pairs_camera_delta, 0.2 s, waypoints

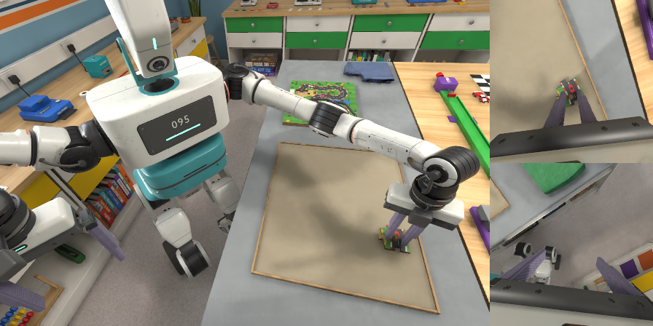R -298 205 441, 8 70 71, -80 47 -37, 128. L 385 186 616, 8 70 71, 87 30 -39, 26. Base. Camera 628, -8 -70 -71

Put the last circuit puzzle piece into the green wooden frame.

R: position x=+0 y=+0 z=+0 | L: position x=+0 y=+0 z=+0 grip=-26 | base forward=+0 left=+0 turn_left=+0.0
